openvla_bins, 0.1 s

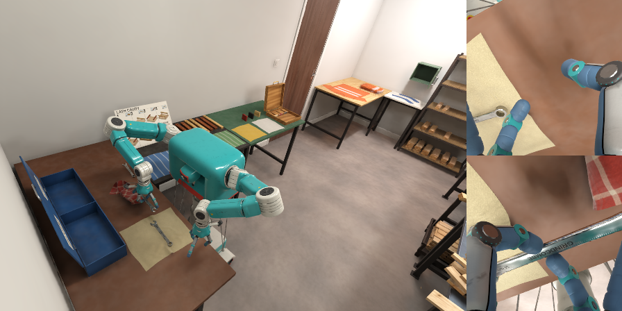R -482 242 1350, -16 80 57, 49 -44 75, 10, tips 0 -11 112, 86 0 116, 0 12 112, -86 0 116. L -158 407 1170, -15 81 56, 90 35 -27, 45, tips 0 29 123, 96 0 108, 0 -29 123, -96 0 108. Base. Camera 1116, 15 -81 -56

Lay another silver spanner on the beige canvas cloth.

141 139 121 128 128 128 0 128 129 127 127 128 129 128 127 127 129 128 129 128 128 128 128 128 128 91 128 128 128 128 128 128 128 128 128 128 128 128 128 128 128
